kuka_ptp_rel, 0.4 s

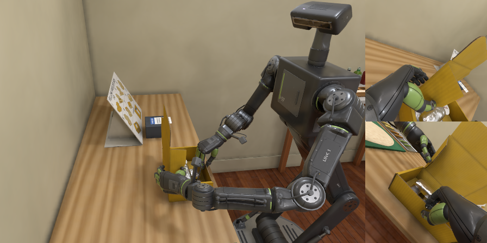R joints 20 13 -52 115 -6 -80 41, 430 12 860, 17 5 -98, 95 26 18, 0, tips 15 40 123, 21 54 125, 4 51 124, -13 49 122, -28 51 109. L joints 42 34 -42 66 122 -47 1, 584 118 940, -17 -94 -30, -98 17 4, 56, tips 15 -9 125, 21 -80 126, 4 -79 125, -12 -79 122, -28 -83 109. Torso joints 453. Base. Camera 686 914 1565, -15 -87 -47, -99 16 2

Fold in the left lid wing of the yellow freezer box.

R: GRIP(0.5)
L: PTP_REL {A1 -0.39, A2 -0.31, A3 -0.87, A4 2.30, A5 -1.70, A6 3.34, A7 2.33}
L: GRIP(50.4)
L: SET_thumb({thumb_x -0.5, thumb_y 4.2, thumb_z 0.0})
L: SET_index({index_x 0.0, index_y 7.0, index_z 0.0})
L: SET_middle({middle_x 0.1, middle_y 6.1, middle_z 0.0})
L: SET_ring({ring_x 0.0, ring_y 6.5, ring_z 0.1})
L: SET_little({little_x 0.2, little_y 6.2, little_z -0.2})
